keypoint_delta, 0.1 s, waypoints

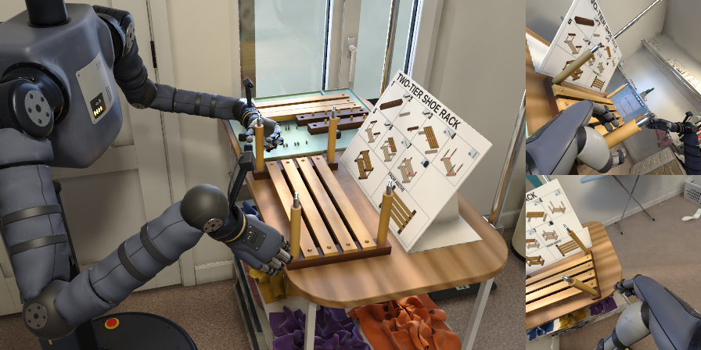R -13 642 772, -10 65 75, 86 43 -26, 96, tips 15 -12 123, 21 106 124, 4 106 125, -13 107 122, -28 104 102. L -13 694 1234, -27 -2 -96, -96 -3 27, 36, tips 15 -21 124, 24 -72 125, 6 -72 125, -10 -41 65, -22 -40 58. Base. Camera 806, 0 55 84, 100 1 0

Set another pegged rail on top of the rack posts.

R500500500499499499499500501t500500500 L500499502504502499496502501t499500500i500500500m500501500r500501501l500500500 B500500500
